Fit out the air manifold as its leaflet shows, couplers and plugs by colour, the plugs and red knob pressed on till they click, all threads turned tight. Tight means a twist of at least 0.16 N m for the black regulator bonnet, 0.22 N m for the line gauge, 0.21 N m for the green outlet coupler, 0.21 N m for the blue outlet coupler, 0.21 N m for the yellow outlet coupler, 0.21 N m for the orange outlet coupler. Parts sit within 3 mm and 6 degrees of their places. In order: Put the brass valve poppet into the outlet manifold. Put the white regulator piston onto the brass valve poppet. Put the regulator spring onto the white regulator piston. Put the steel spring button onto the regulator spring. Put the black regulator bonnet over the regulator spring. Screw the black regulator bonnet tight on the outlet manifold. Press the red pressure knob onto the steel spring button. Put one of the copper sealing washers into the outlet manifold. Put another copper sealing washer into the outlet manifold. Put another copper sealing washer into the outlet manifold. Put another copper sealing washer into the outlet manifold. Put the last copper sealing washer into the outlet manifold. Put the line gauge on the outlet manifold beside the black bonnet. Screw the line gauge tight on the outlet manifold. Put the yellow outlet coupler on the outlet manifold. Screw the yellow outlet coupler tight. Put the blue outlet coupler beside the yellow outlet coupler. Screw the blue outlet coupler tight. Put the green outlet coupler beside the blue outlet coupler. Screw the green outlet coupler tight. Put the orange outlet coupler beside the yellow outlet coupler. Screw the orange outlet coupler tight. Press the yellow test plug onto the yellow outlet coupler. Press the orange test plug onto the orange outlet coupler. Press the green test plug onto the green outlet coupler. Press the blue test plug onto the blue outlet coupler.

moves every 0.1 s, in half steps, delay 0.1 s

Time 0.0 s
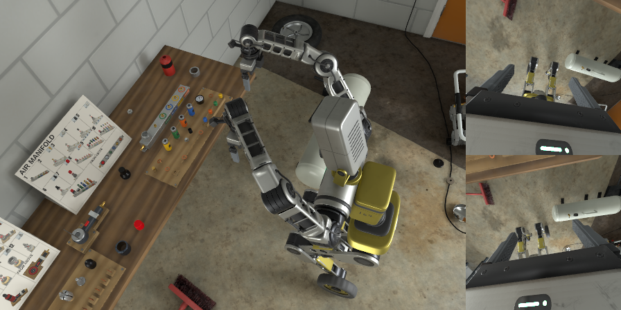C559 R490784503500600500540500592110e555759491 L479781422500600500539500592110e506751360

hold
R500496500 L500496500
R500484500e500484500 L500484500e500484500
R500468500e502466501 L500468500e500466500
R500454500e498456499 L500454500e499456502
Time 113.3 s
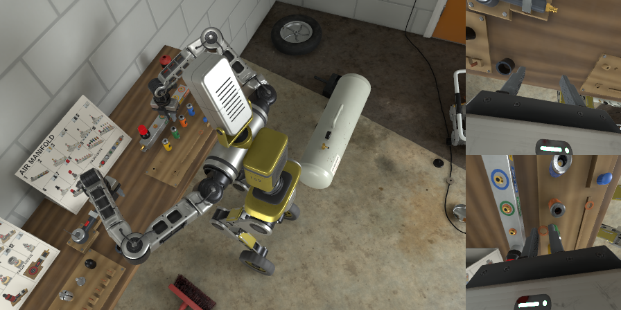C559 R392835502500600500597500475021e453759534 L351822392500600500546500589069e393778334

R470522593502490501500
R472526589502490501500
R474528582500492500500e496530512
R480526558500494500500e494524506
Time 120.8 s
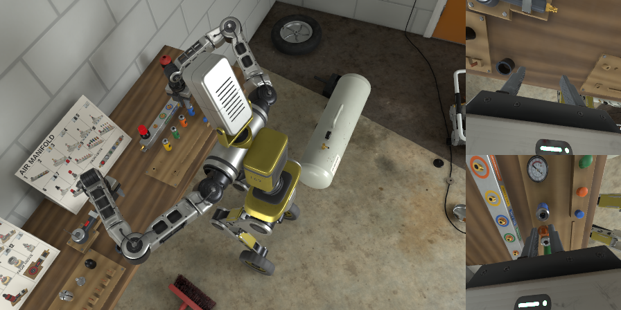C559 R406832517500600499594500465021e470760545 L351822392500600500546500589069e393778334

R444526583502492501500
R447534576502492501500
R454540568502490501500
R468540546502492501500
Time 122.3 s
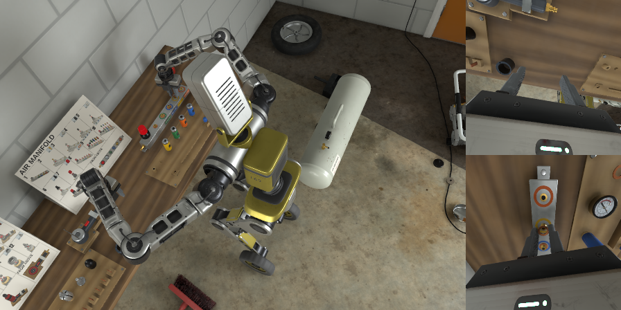C559 R391844539500600500597500475021e461771545 L351822392500600500546500589069e393778334

R499510497
R501516498
R502518501
R499518502e496502498
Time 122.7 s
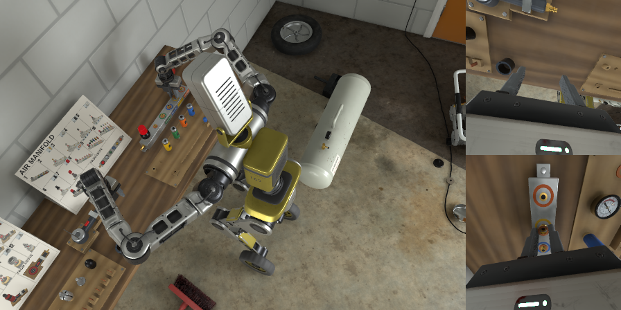C559 R392847539500600500597500475021e461772545 L351822392500600500546500589069e393778334

R500516500
R500510500
R500504500
hold
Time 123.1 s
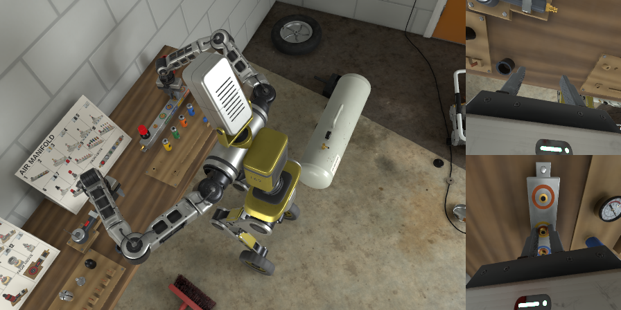C559 R391849539500600500597500475021e460773545 L351822392500600500546500589069e393778334

hold
R500500500500500500510
R500500500500500500509
hold
hold
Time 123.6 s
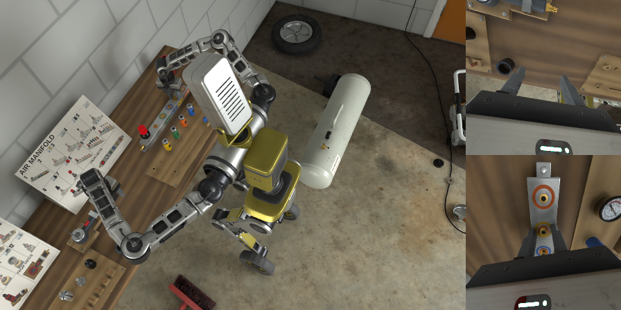C559 R391849539500600500597500475030e460773545 L351822392500600500546500589069e393778334

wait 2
R502482501500498500500
R509464500500496500503
R538458505500494500500
R570468509500492500500
R591486513500490500500
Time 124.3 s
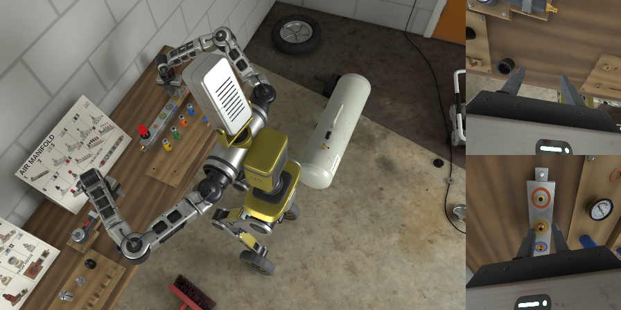C559 R397842540500600500598500478033e469768549 L351822392500600500546500589069e393778334

R598500512500490500500e598514537
R600512513500492500500
R600522513498492499500e598536525
R594532512499492497500e590544519
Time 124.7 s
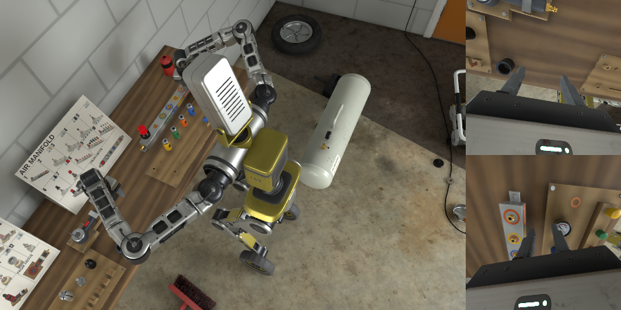C559 R418843542499600500599501485033e491773556 L351822392500600500546500589069e393778334

R580538512501492498500
R553538506501492498500
R529532502
R511520501498498499500
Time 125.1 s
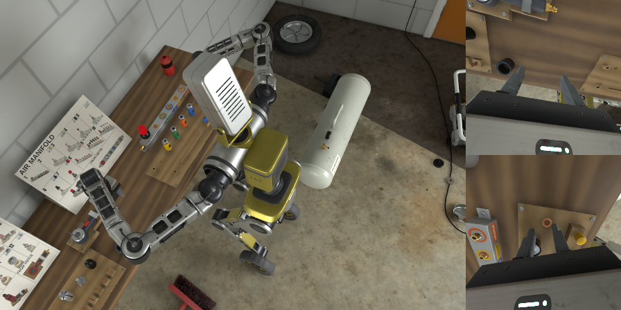C559 R433850544500600500600500491033e503780557 L351822392500600500546500589069e393778334

hold
R500500500500500500500
hold
hold
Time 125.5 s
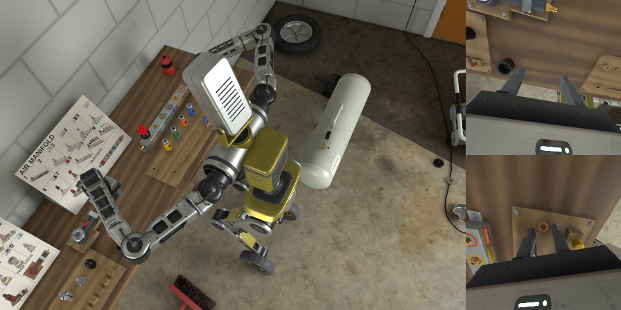C559 R434852544500600500600500491033e503780557 L351822392500600500546500589069e393778334

hold
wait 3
R500510500
R500520500
R499520502e495514502
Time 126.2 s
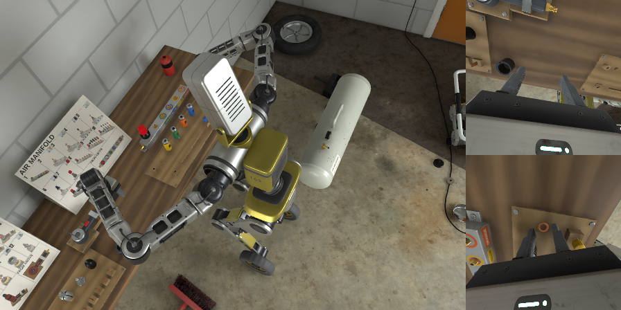C559 R434854544500600500600500491033e503781557 L351822392500600500546500589069e393778334

R499516502e499514502
R502510501e502508501
hold
hold
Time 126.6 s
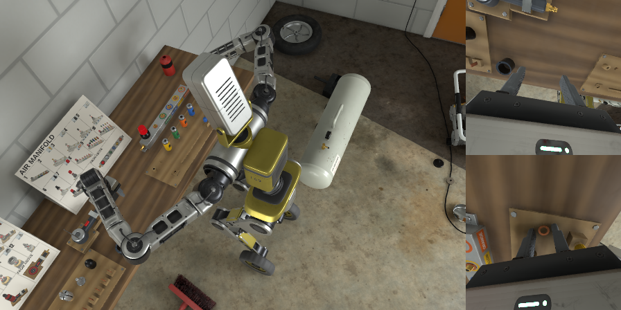C559 R434856544500600500600500491033e503783557 L351822392500600500546500589069e393778334

R500502500500500500485
hold
hold
hold
hold
